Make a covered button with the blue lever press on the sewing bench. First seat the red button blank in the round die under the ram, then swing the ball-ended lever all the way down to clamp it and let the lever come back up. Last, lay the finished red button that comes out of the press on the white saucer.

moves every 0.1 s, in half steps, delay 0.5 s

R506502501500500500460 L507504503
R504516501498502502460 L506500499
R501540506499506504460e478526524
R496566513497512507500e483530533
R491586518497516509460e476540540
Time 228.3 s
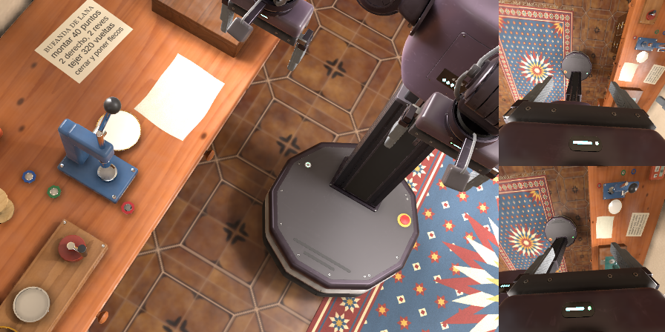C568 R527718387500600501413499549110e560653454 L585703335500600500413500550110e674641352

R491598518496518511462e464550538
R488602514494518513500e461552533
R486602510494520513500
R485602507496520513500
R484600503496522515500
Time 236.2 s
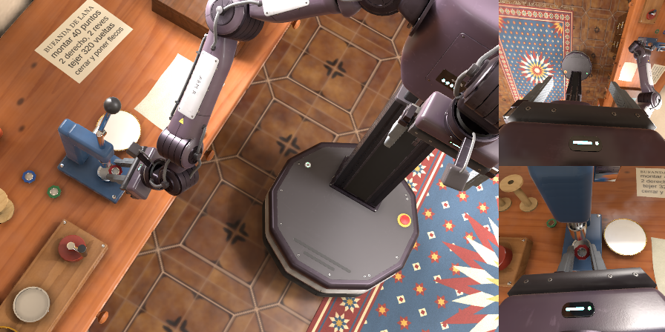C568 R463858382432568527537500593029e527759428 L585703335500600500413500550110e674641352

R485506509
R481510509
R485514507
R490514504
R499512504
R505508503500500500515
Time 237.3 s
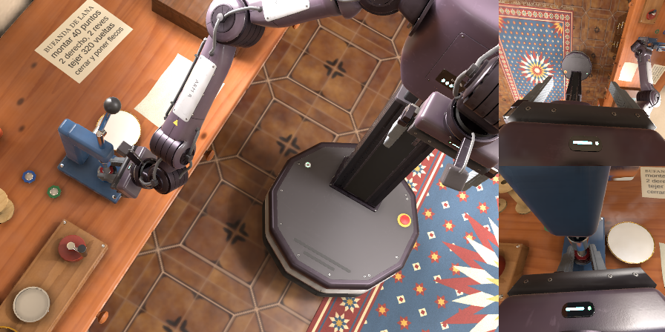C568 R457862384432568527538500593029e528761424 L585703335500600500413500550110e674641352

hold
hold
R517486495
R533470491
R552454483e493488517
R565440479500502502469
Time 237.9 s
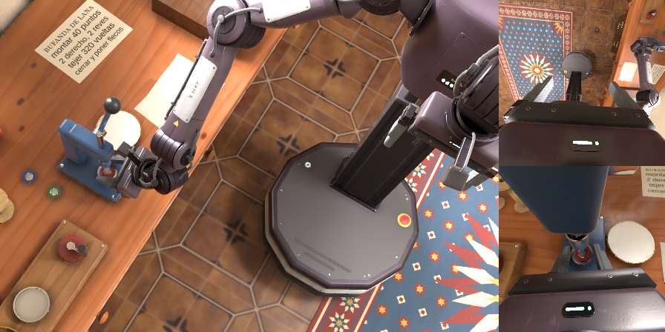C568 R457863384432568527537500593044e528761424 L585703335500600500413500550110e674641352

R560424482e506498534
R543410489502504502500e513506544
R526400498502506502500e519510541
R517396503503506504500
R513394504503506504500
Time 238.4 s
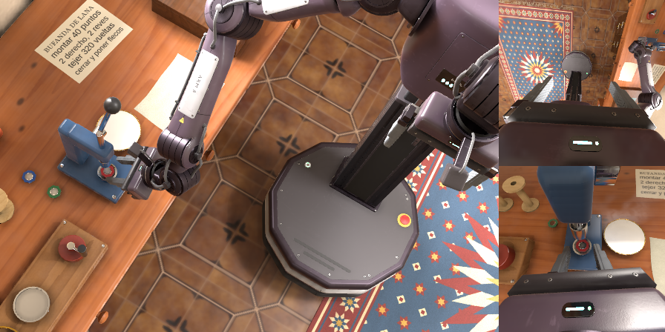C568 R465855381432568527537500593044e527759428 L585703335500600500413500550110e674641352

R513396504503506504500
R513394504503506504500
R513394504503506504500
R515394504503506504500
R513396504503506504500e526528471
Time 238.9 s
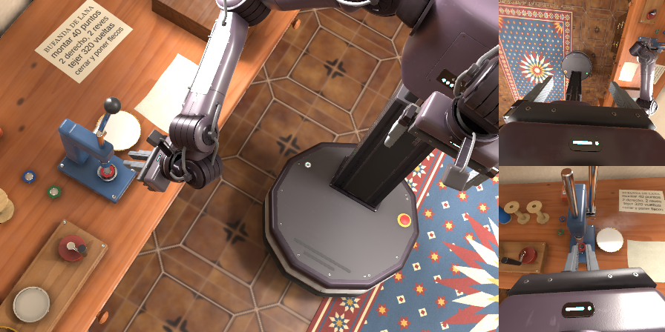C568 R473829379432566530540500591013e532762440 L585703335500600500413500550110e674641352

R511396504503506504500e518522463
R509398505503506504500e503510469
R492408513503506504500e480492491
R472426525503504504500e467478509
R453458536e465472522
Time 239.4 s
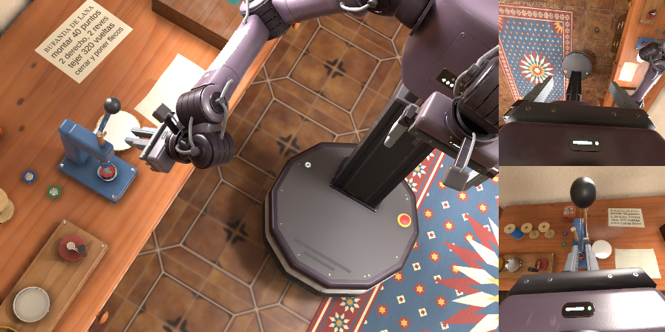C568 R475799381432564534545500589013e545773440 L585703335500600500413500550110e674641352

R443490538502502502500
R446516531
R458530525
R473530519
R482522513
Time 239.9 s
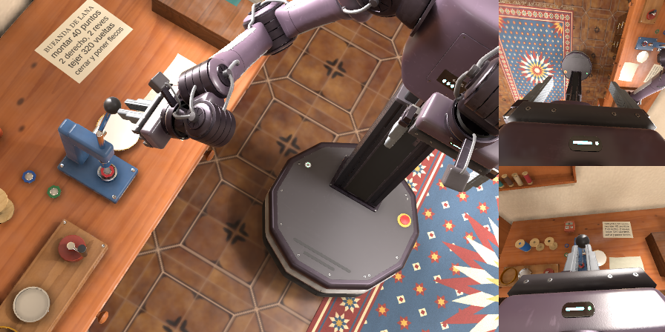C568 R471775385431562538549500587013e547776433 L585703335500600500413500550110e674641352

R493512507
hold
R504500499
hold
hold
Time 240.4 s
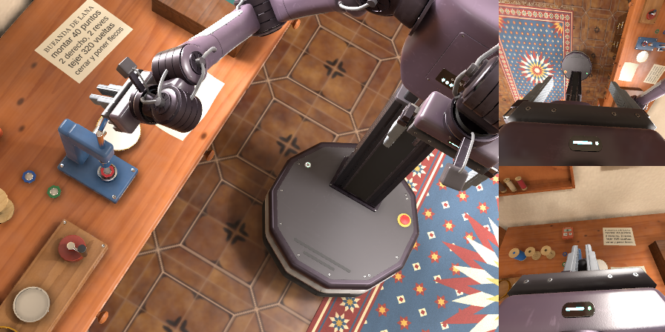C568 R458781393432562539549500587013e542771440 L585703335500600500413500550110e674641352

hold
R504500497
hold
hold
R506500499
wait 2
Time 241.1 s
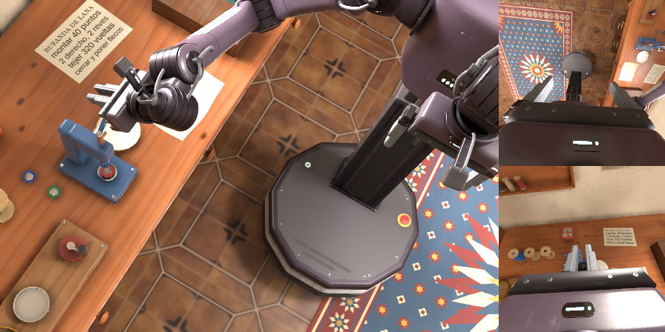C568 R457782393431562539549500587013e541770441 L585703335500600500413500550110e674641352

R524508488
R549516476500500502500
R571530462502500502500
R584542454502500502500e506506499
R585556452502500502500e506504499
R580564454502500502500e498498500
R572574460502500502500e494496499
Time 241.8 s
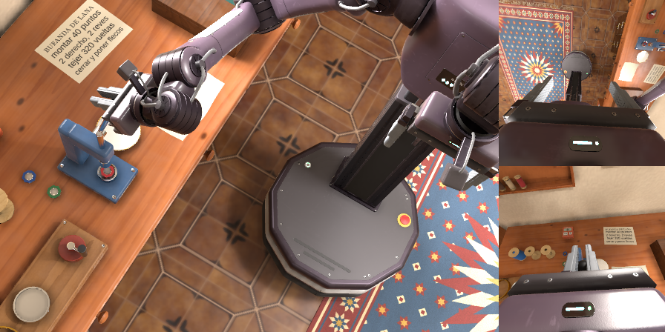C568 R460783391431562539549500587013e541770441 L585703335500600500413500550110e674641352

R563580465500500502500e489494498
R554586471500500502500e487492494
R545584476
R534574482500500500500
R522558488500500500500
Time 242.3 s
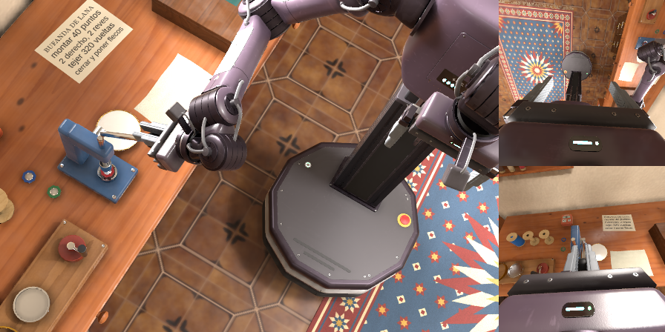C568 R481796379430559540550500587013e544773439 L585703335500600500413500550110e674641352

R515538493500498500500
R510522496e483484507
R506514499e485486509
Re489490510
R508514497
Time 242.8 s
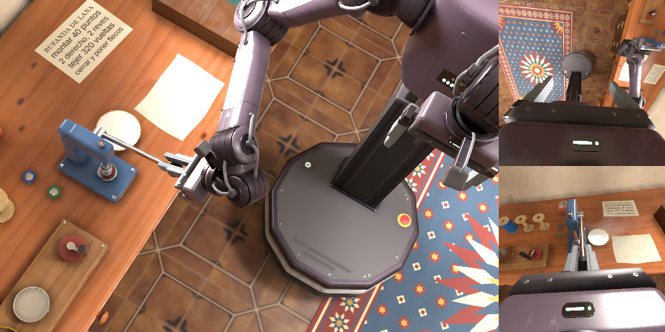C568 R492817373429557541550500587014e542773435 L585703335500600500413500550110e674641352

hold
hold
hold
R500488502
R493458505499500496500
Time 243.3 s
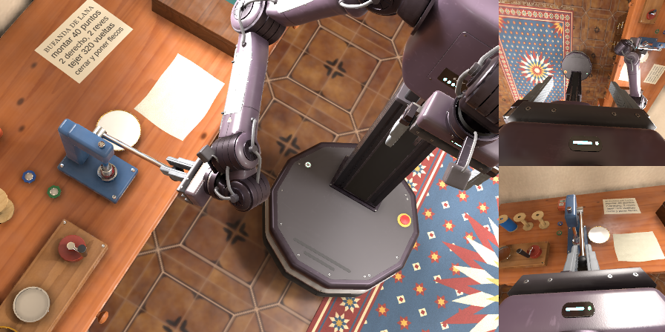C568 R493820373428556541550501587014e540771434 L585703336500600500413500550110e674641352

R480428513
R469412521498500498500
R456410530498500498500
R447416533500500498500e506496521
R437424537500500498500
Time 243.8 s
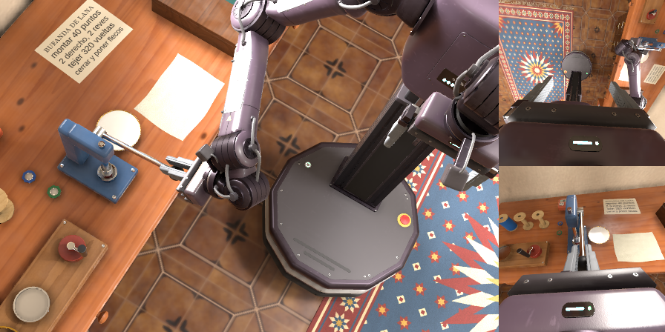C568 R492818373429557540549500587013e540771435 L585703335501600500413500550110e674641352

R430434540500500498500
R426444543
R426456545500500500500
R436468541
R449478533500500500500
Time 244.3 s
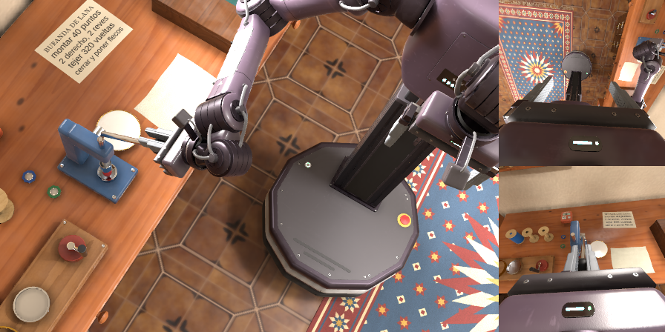C568 R480795380430560539549500587013e543772440 L585703336500600500413500550110e674641352

R475488518
hold
R506498499
R504500499500500500500
R504500499
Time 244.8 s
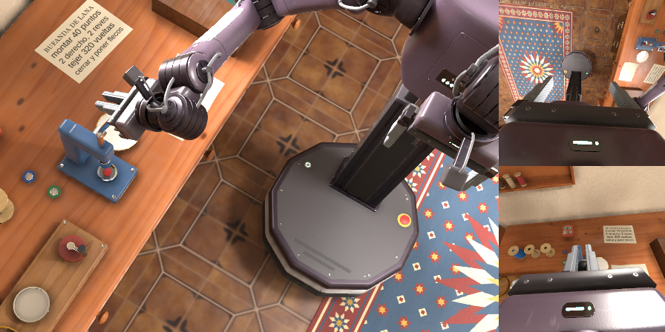C568 R460783391431561539549500587013e541769443 L585703335500600500413500550110e674641352

hold
R506498499500500500518
R517486493
R532474485e501508484
R543470477e504512477
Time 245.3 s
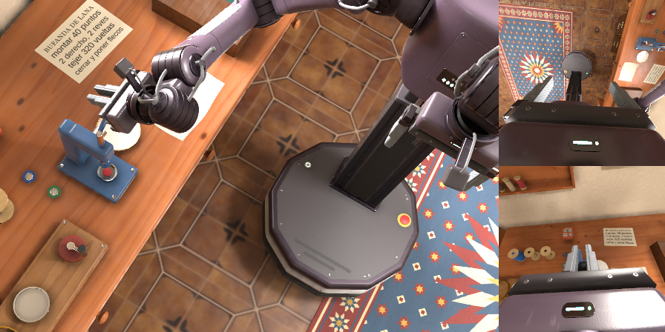C568 R458782393432562539549500587013e540769443 L585703335500600500413500550110e674641352

R550470471e505510479
R559486466e506510485
R565508463e509508492
R552544469500498500500e506502511
R533574476500496498500
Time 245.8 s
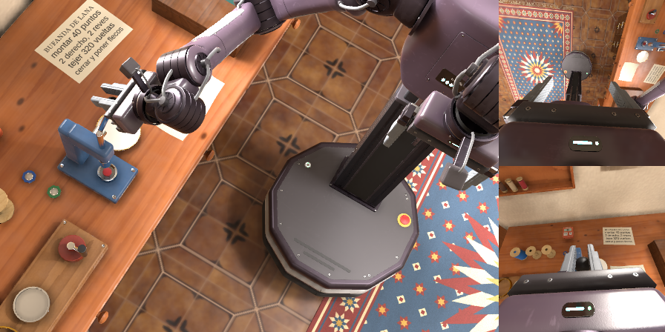C568 R461778391432562539549500587028e542771440 L585703336501600500413500550110e674641352

R512594488499496496500
R501600494497496496500
R497604496497494496500
R497604494497494496500
R497602494497494496500
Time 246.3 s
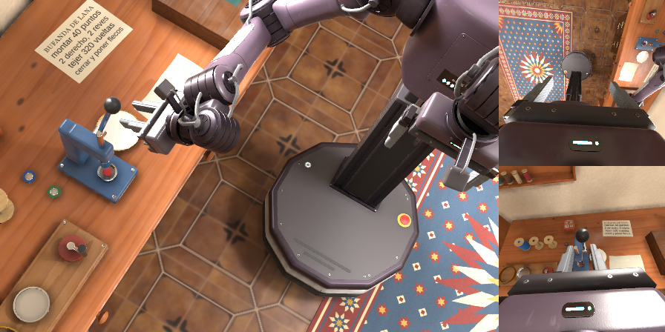C568 R476782382431562538548500588031e545774436 L585703335500600500413500550110e674641352

R497602494497494496500
R497602494497494496500
R497602494497494496500
R497602496497494496500
R495600497e474484464
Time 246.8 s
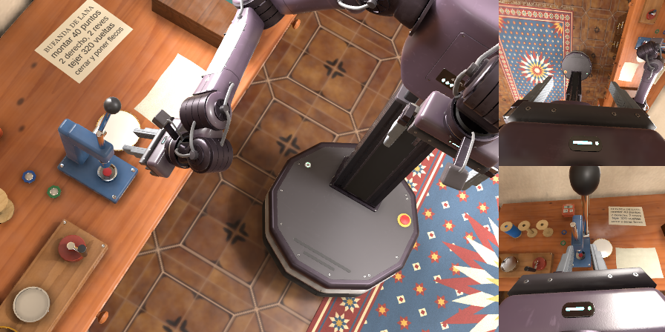C568 R475810380432564534544500590031e541769443 L585703335500600500413500550110e674641352

R490592500498496498500e479490459
R482578503497494496500
R473562508
R468544513
R474528512
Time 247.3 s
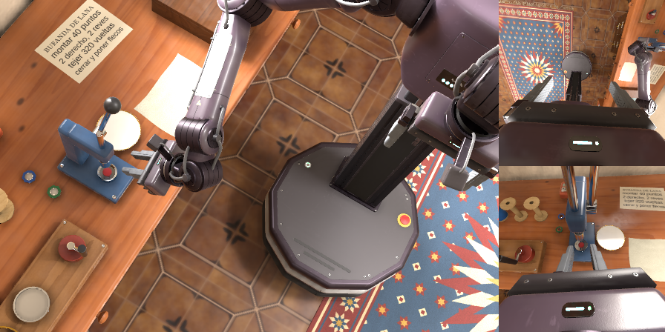C568 R473838379432567530540500592031e533762440 L585703335500600500413500550110e674641352

R483516509
R493506505
R500504502
R502502502
R502500502
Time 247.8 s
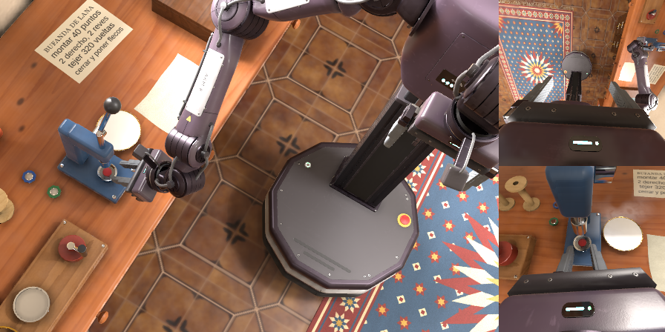C568 R465856381432568528538500592031e530762431 L585703335500600500413500550110e674641352

hold
hold
hold
hold
hold
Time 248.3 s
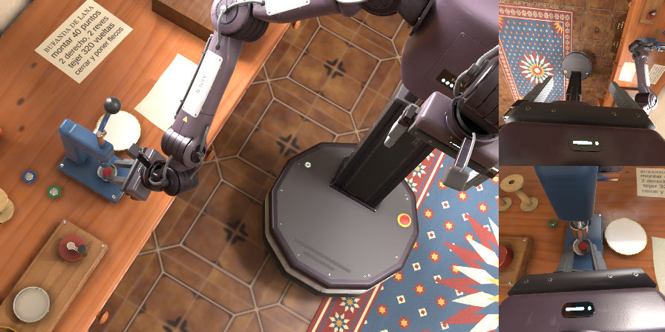C568 R463858382432568528538500593031e530763430 L585703335500600500413500550110e674641352

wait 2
R489506510
R476512514
R476516512
R485516509
R495514507
R503510504
R504504501
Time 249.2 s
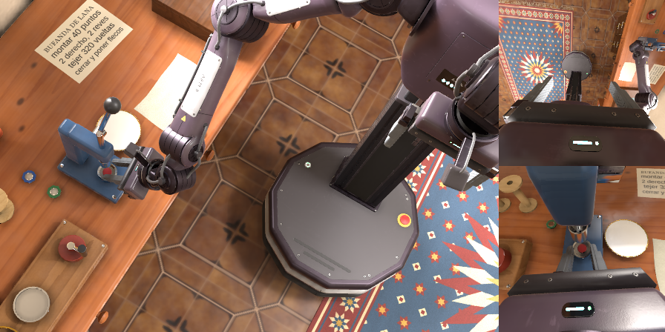C568 R460859383432568528538500593031e530763429 L585703335500600500413500550110e674641352

hold
hold
R504502499500500500469
hold
hold
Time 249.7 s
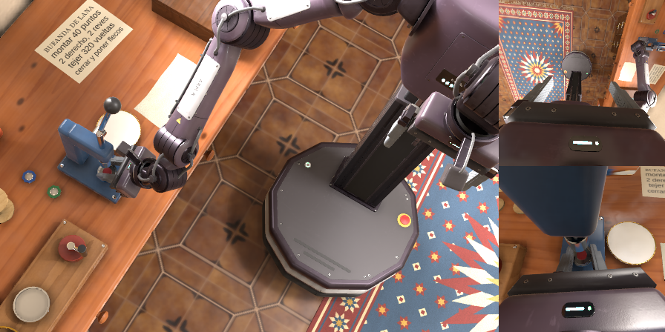C568 R457863385432568528538500593031e531764426 L585703335500600500413500550110e674641352

hold
hold
hold
hold
hold
hold
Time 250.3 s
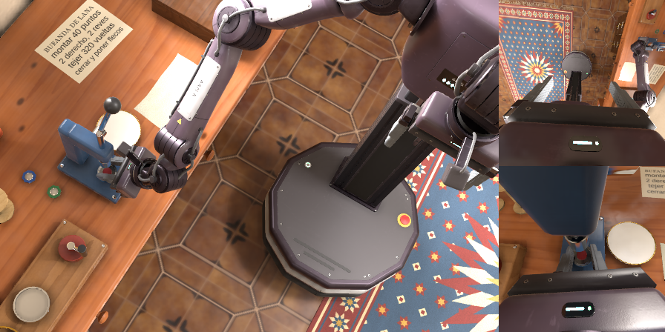C568 R457863385432568528538500593031e531764426 L585703335500600500413500550110e674641352

hold
hold
hold
R506492501
R508484501500500500540
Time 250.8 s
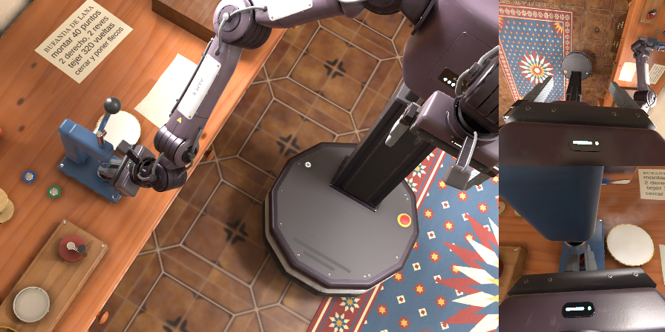C568 R457863385432568528538500592000e531764426 L585703336500600500413500550110e674641352

R514476498500500500540
R525476492500500500540
R533482489500500500540
R536488486500500500535e499500494
R525494490
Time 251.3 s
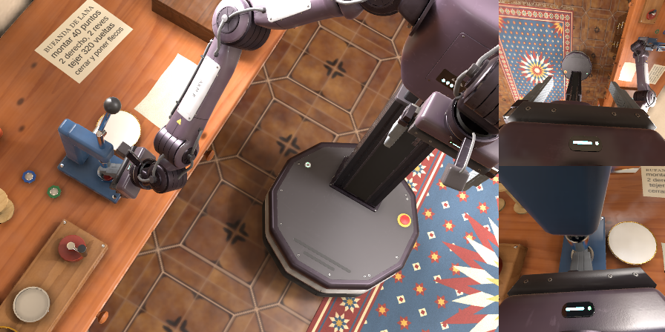C568 R457863384432568528538500593000e531764426 L585703335500600500413500550110e674641352

hold
hold
hold
R494502501494500503487
R486506502488500504500
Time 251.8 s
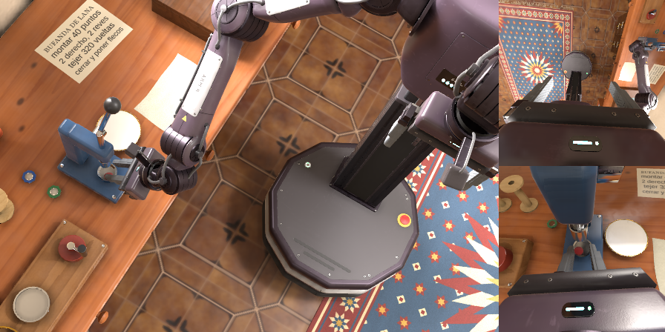C568 R463858382432568527537500593036e530762430 L585703335500600500413500550110e674641352

R482508503487500506500
R482510503487500506500
R488510502490500504500
R496512501
R502512500
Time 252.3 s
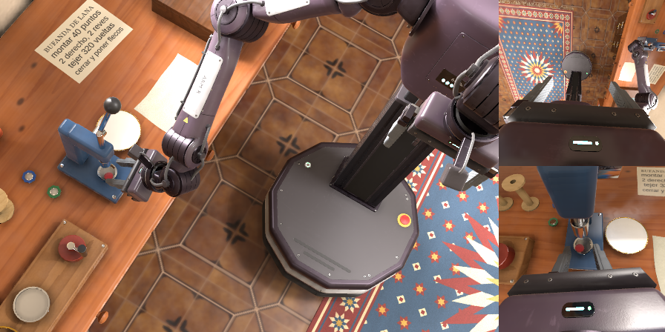C568 R463858381432568526538502593042e530762429 L585703335500600500413500550110e674641352

R504510501
R506506501
hold
hold
R504498501498500502471
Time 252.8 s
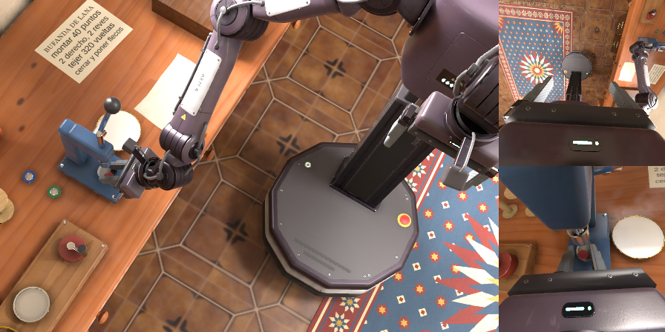C568 R458862381429568520538511592029e530762429 L585703335500600500413500550110e674641352

hold
R504500501500500500500
hold
hold
hold
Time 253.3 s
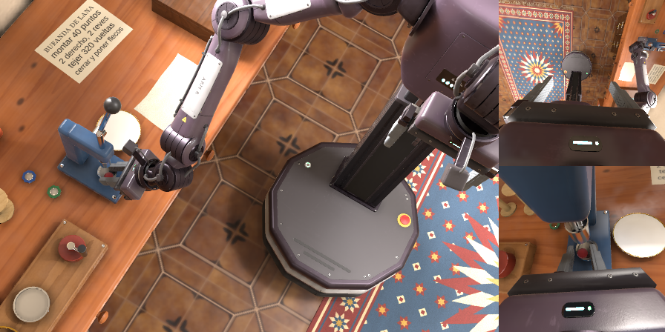C568 R458863381429568520538512592029e530763428 L585703335500600500413500550110e674641352

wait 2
R504492499506494497500
R506484501513488496500
R513474506515486495500
R529472516513486496500
R549470541508494497500
R564472567504504499500e494468560
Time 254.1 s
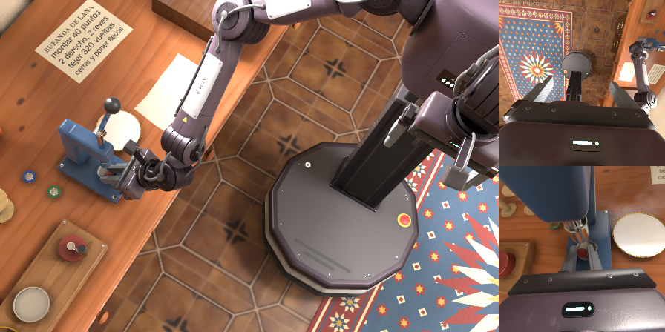C568 R458863381429568520538512592020e531763428 L585703335500600500413500550110e674641352

R545488590502508500500e495466554
R517508601500510500500
R487526591500510500500
R467536572500510502500
R470532550500508500500
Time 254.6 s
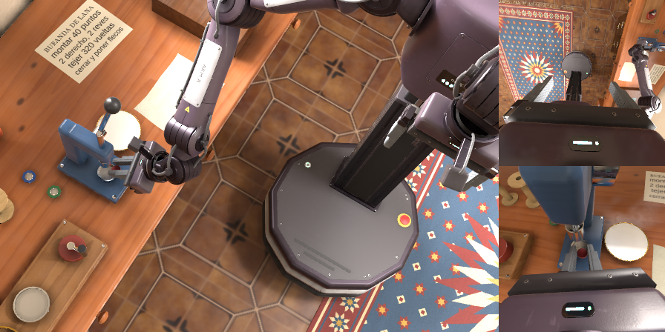C568 R464857385430568520528500596020e528758437 L585703335500600500413500550110e674641352

R481520532500504500500
R492506515
hold
R504498501
R504500501
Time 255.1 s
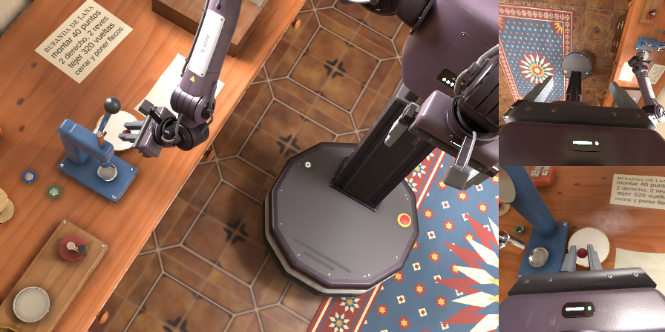C568 R466860409432568526536500593020e528752447 L585703336500600500413500550110e674641352

hold
hold
hold
R502500500
hold
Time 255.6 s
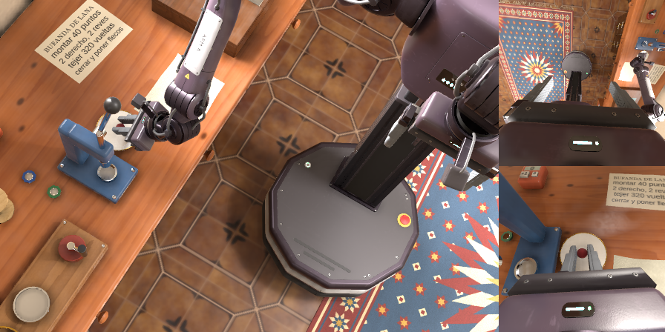C568 R463863413432568527537500593020e528753446 L585703335500600500413500550110e674641352

hold
hold
R502506502
R500514502
R500518502
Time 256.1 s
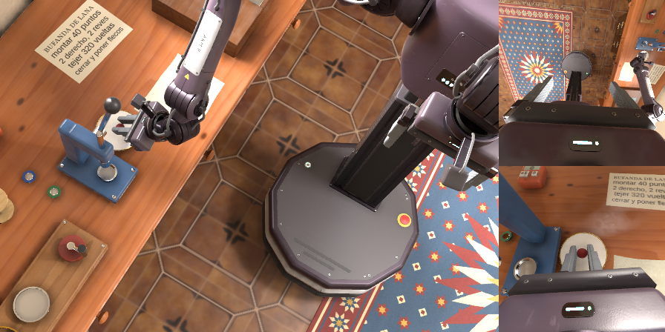C568 R462863413432568527537500593020e528753446 L585703335500600500413500550110e674641352

R498520502
R500518502
R500514502500500500522
hold
hold
